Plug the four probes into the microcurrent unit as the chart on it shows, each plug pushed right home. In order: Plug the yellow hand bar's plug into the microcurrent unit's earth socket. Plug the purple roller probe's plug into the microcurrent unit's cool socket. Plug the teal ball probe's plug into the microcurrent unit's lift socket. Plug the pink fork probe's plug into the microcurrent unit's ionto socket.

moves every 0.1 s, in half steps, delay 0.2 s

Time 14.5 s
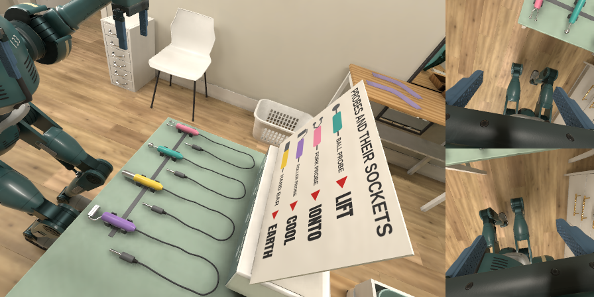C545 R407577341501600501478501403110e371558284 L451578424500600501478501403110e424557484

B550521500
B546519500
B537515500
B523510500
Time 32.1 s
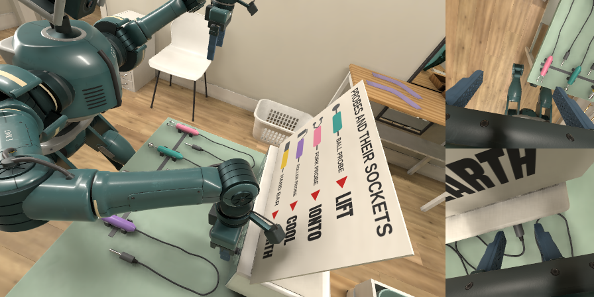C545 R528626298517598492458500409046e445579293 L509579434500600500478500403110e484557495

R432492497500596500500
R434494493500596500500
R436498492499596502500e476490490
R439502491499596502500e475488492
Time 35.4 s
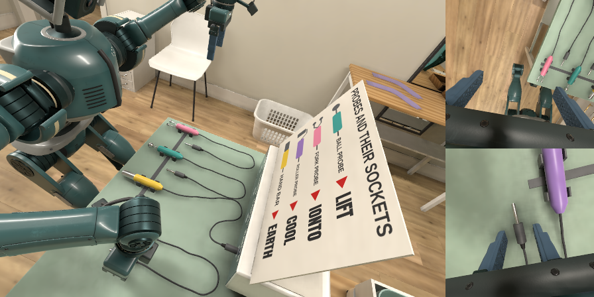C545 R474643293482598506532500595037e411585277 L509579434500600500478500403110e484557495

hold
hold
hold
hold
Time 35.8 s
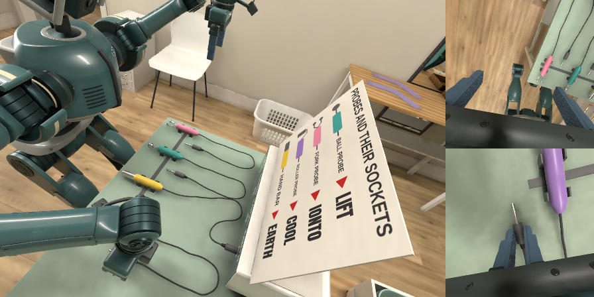C545 R474643293482598506532500595014e411585277 L509579434500600500478500403110e484557495

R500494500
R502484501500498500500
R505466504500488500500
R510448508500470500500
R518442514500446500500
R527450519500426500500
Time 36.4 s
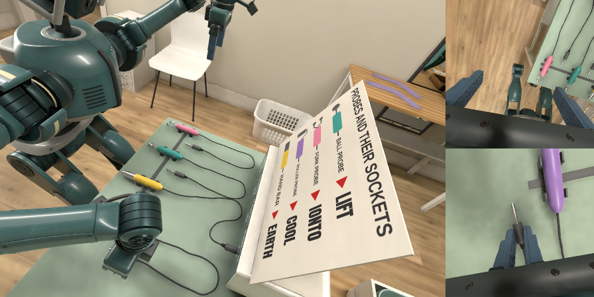C545 R475639294481598505529500596014e412584277 L509579434500600500478500403110e484557495

R533462526501414503500e540470518
R535474527501410503500e542474519
R538482528500410500500e536480517
R540488529501412498500e535484516
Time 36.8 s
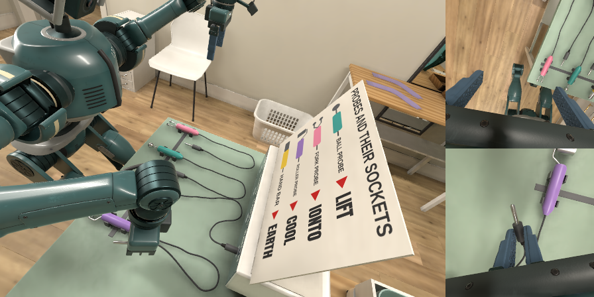C545 R480629298481598496478500597014e419578280 L509579434500600501478500403110e484557495

R543492532502410501500e534486518
R544494535502408501500e534490518
R546496536500408500500e530492516
R548498536501410498500e530492516
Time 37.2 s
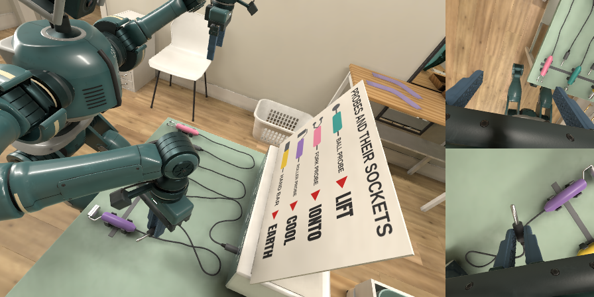C545 R489625304488598485421500562014e427574284 L509579434500600500478500403110e484557495

R551502540502412501500
R554504538502412501500
R556506537502410501500
R560508534501410498500
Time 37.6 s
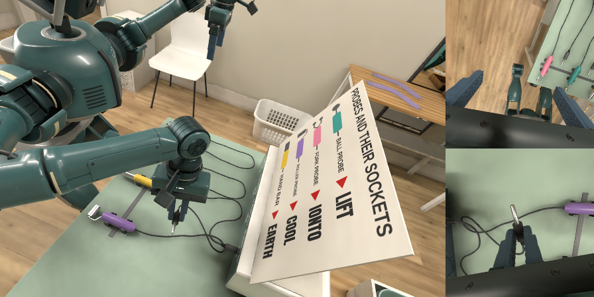C545 R499625312500598480400500499014e434573288 L509579434500600500478500403110e484557495

R565510532501410498500
R571514528500412500500e537510521
R574518521500422500500e540510524
R569520510500436500500
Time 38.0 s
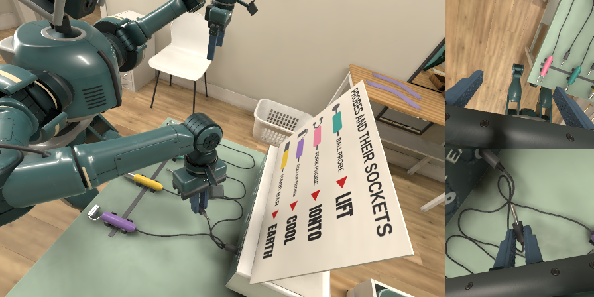C545 R513626320513598485423500436014e441575291 L509579434500600500478500403110e484557495

R558518501501454498500
R540514497501472498500
R521506495500486500500
R507502498
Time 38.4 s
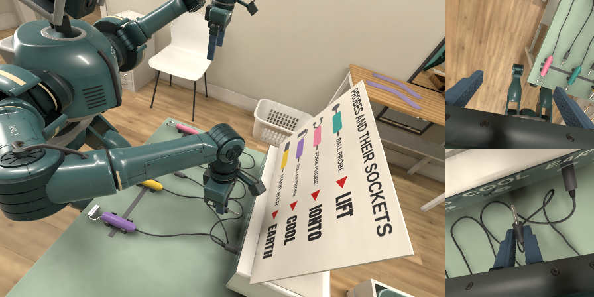C545 R527631322518598493462500407014e449578296 L509579434500600500478500403110e484557495

hold
hold
hold
R501498498501500503500
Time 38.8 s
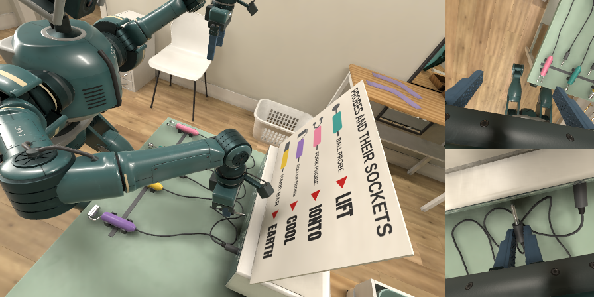C545 R530631322518598494468500405014e451579298 L509579434500600500478500403110e484557495

R500498500502500505500
R500498500503500510500
R500498500505500515500
R500498500507500520500
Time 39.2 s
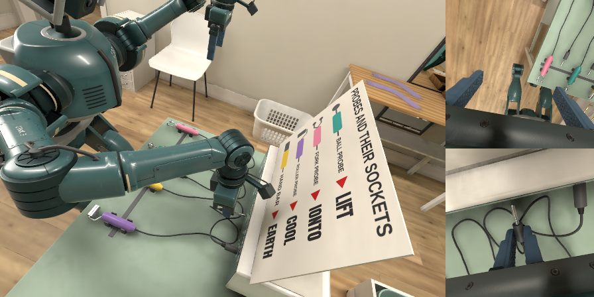C545 R530631322515599495468500405014e452579298 L509579434500600500478500403110e484557495

R501498498506502522500
R501496498506502522500
R500496500506500517500
R500498500504500512500
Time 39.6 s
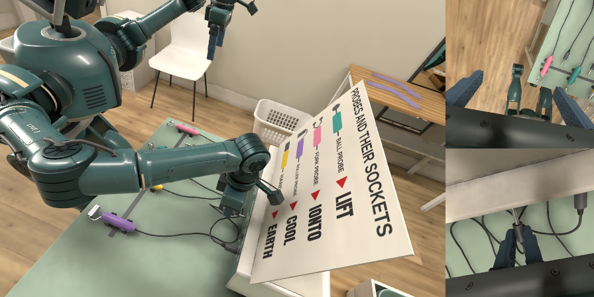C545 R530631322501600500467500405014e457580303 L509579434500600501478500403110e484557495

R501498498502500507500
hold
hold
hold
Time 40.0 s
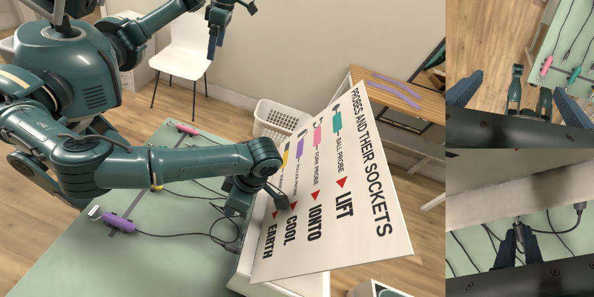C545 R530630321492600502467500405014e461581308 L509579434500600500478500403110e484557495

R503500499502500501500
R507500498
R511500500
R512500498499500502500
R510500497
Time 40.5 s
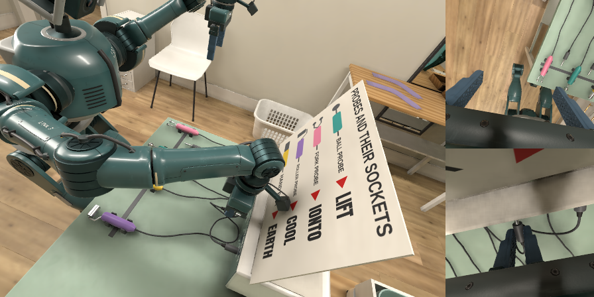C545 R531630321492600503467501405014e462581309 L509579434500600500478500403110e484557495

R510502496499500497500
R510502497
R508502497498500493500
R508502497497500490500
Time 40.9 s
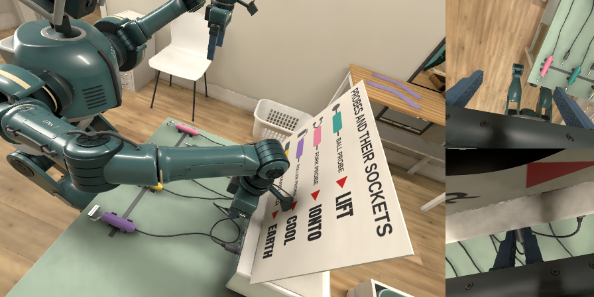C545 R533630321492600503468500405014e464582311 L509579434500600500478500403110e484557495

R506502496496500488500
R508502497495500485500
R508500497495500485500
R508498497493500484500
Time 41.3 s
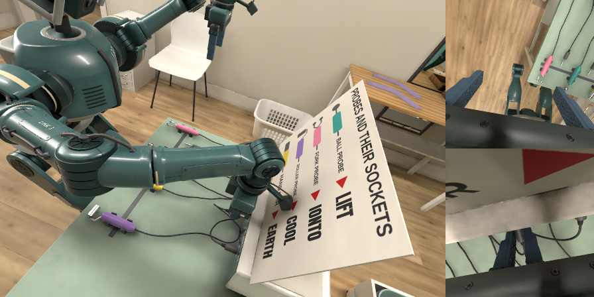C545 R534630320498600501468500405014e462582309 L509579434500600500478500403110e484557495

R510500497494500483500
R510500497497500486500
hold
hold
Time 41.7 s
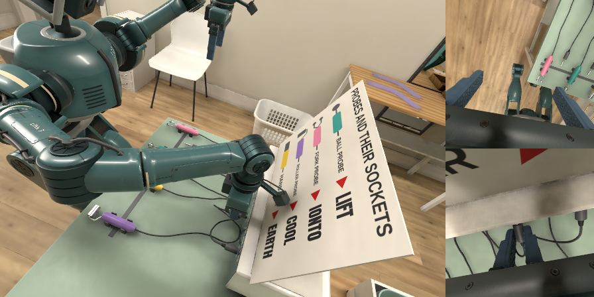C545 R534631320507600497468500405014e458581305 L509579434500600500478500403110e484557495

R508498497
R508498497500500500500
R505496498502500505500
R505498498503500508500
R505498498503500508500
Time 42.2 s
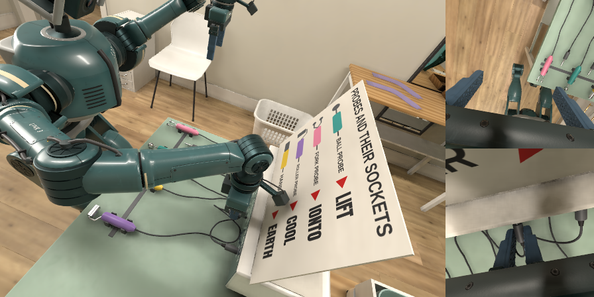C545 R534631320507600498468500405014e458581305 L509579434500600500478500403110e484557495

R508500497502500507500
R510500497502500507500
R510502497
R510502496
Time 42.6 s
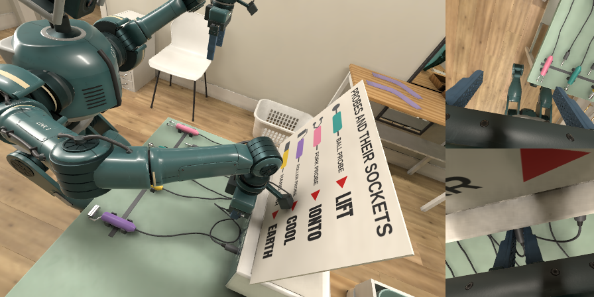C545 R535630320500600500468500405014e461581308 L509579434500600500478500403110e484557495

R512502496
R515504495
R517504494
R517504494
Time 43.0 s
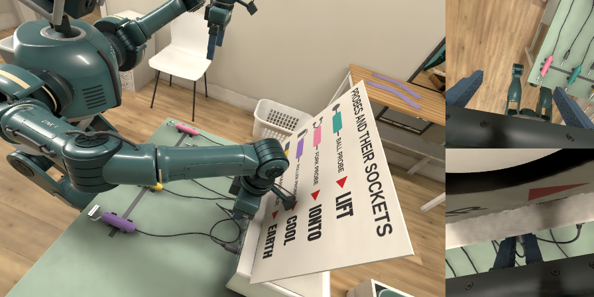C545 R536630320497600501468500405014e464582312 L509579434500600500478500403110e484557495

R515504495
R515504495
R515504495
R515504495
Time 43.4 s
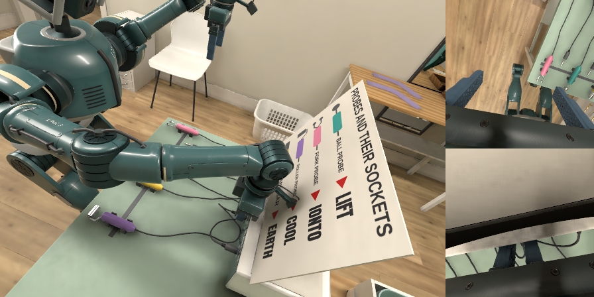C545 R538630319497600501468500405014e465583314 L509579434500600500478500403110e484557495

R510502496
R505502498
R503502499
R503502499
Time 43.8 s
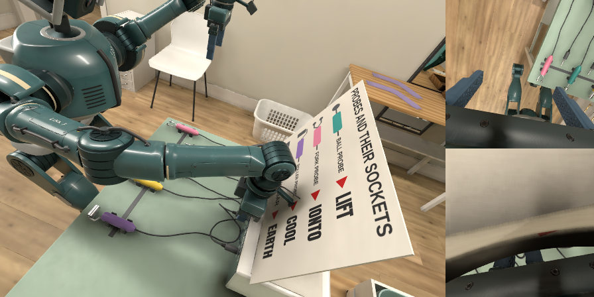C545 R539630319496600501468500405014e467583316 L509579434500600500478500403110e484557495

hold
hold
R500500500500500500500
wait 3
R500500500500500500532
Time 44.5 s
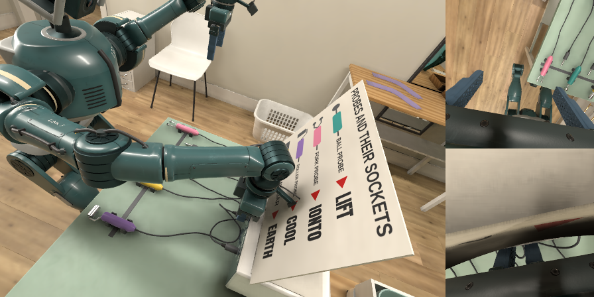C545 R539630319497600501468500405014e466583314 L509579434500600500478500403110e484557495

hold
hold
hold
hold
hold
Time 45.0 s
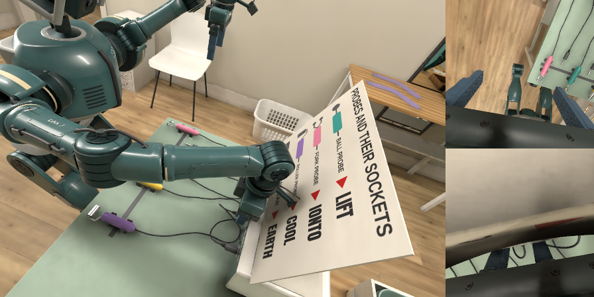C545 R538630319497600501468500405035e466583314 L509579434500600500478500403110e484557495

R500496500
R497486501501504498500
R487474506501514498500
R469464513498536499500
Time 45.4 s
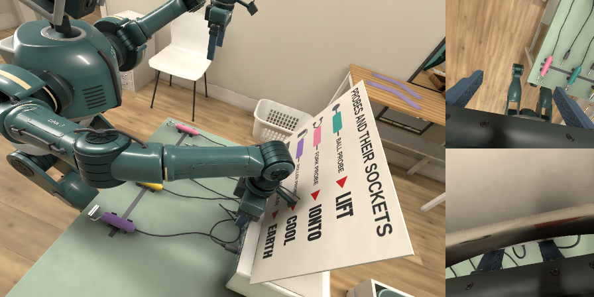C545 R538630319497600501468500405046e466583314 L509579434500600500478500403110e484557495

R456462524498560499500
R448474529497580497500
R446486532497592497500
R449492536497596497500
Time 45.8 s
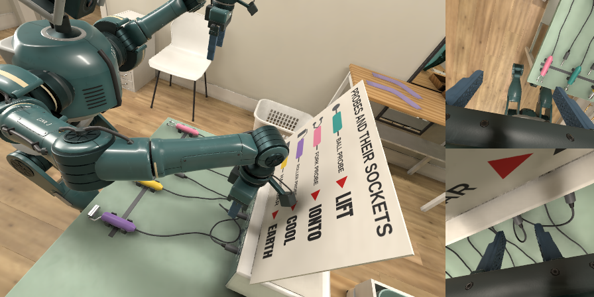C545 R533623322499600501444500417046e460578309 L509579434500600500478500403110e484557495

R453498537494596498500e474474485
R455502538494598500500e481472494
R457502539494596500500
R457504539493598502500
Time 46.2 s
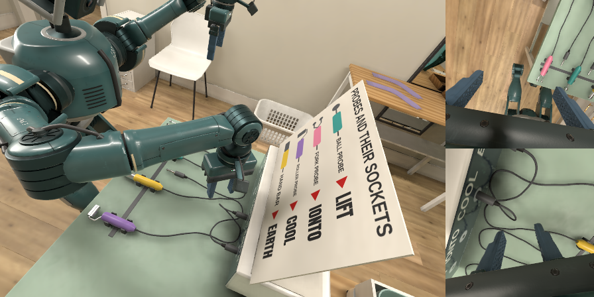C545 R522621329501600497404500473046e453573302 L509579434500600500478500403110e484557495

R458506539493596502500
R460510540492596503500
R460512542493598506500e503478519
R460514540495596507500
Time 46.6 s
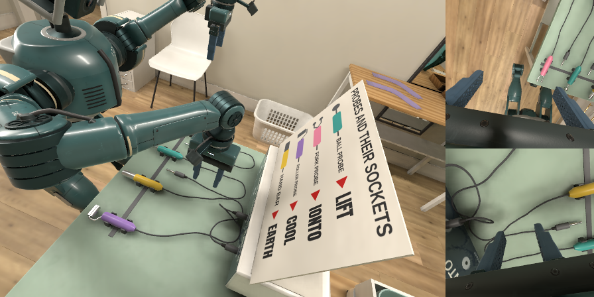C545 R512622338497600492410500543046e451568303 L509579434500600500478500403110e484557495

R462518541496596505500
R464526542497596507500
R466532538499594508500e499492504
R470536533500584506500
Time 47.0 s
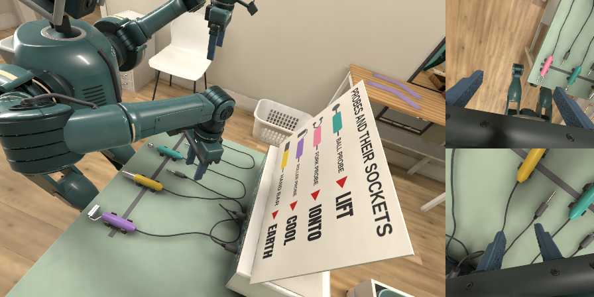C545 R504625347488599494461500592046e451565306 L509579434500600500478500403110e484557495

R477536525499566504500
R486532514499542502500
R491524505502524501500
R497512503
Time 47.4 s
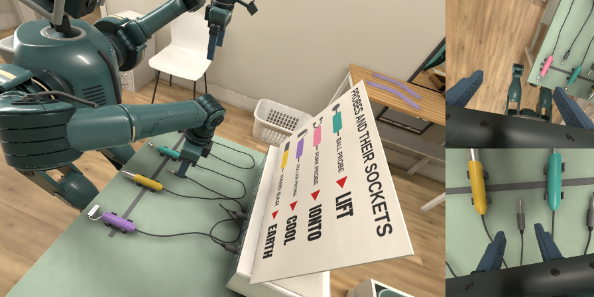C545 R497632355482598503522501598046e451564306 L509579434500600500478500403110e484557495

R499502502500502500500
hold
hold
R501506498
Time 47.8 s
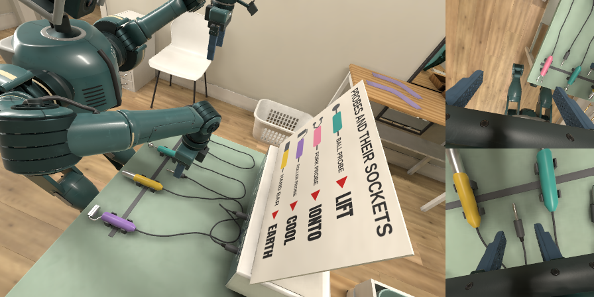C545 R496636355482598506532500595046e451565305 L509579434500600500478500403110e484557495

R499514497
R499524497
R499530497
R499528497
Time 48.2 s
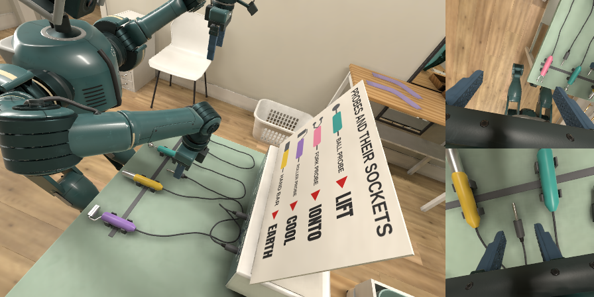C545 R496637355482598506532500595046e451565305 L509579434500600500478500403110e484557495

R501518498
R500508500
hold
hold
